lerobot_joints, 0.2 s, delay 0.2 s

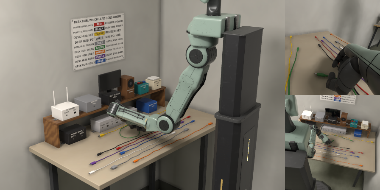R joints -4 18 78 -51 -113 146, 557 -160 814, 28 -49 -82, -81 -58 7, 8, tips 22 37 129, 24 75 131, 8 52 89, -13 49 80. Torso joints 644. Base. Camera -765 1601 1760, 56 -76 -32, -80 -59 0
{"j1.pos": -4.1, "j2.pos": 18.1, "j3.pos": 78.2, "j4.pos": -51.2, "j5.pos": -112.8, "j6.pos": 145.7, "grip.pos": 7, "thumb_x.pos": 21.9, "thumb_y.pos": 37.1, "thumb_z.pos": 128.5, "index_x.pos": 23.8, "index_y.pos": 75.4, "index_z.pos": 130.6, "middle_x.pos": 8.1, "middle_y.pos": 52.3, "middle_z.pos": 89.3, "ring_x.pos": -13.5, "ring_y.pos": 48.8, "ring_z.pos": 79.7, "t1.pos": 644.4, "forward.pos": 0.0, "left.pos": 0.0, "turn_left.pos": 0.0}

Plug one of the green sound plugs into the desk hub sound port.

{"j1.pos": -2.1, "j2.pos": 20.3, "j3.pos": 72.6, "j4.pos": -50.4, "j5.pos": -109.1, "j6.pos": 146.9, "grip.pos": 7, "thumb_x.pos": 21.9, "thumb_y.pos": 37.8, "thumb_z.pos": 128.4, "index_x.pos": 23.8, "index_y.pos": 75.4, "index_z.pos": 130.6, "middle_x.pos": 8.1, "middle_y.pos": 52.8, "middle_z.pos": 88.7, "ring_x.pos": -13.4, "ring_y.pos": 48.8, "ring_z.pos": 79.1, "t1.pos": 644.4, "forward.pos": 0.0, "left.pos": 0.0, "turn_left.pos": 0.0}
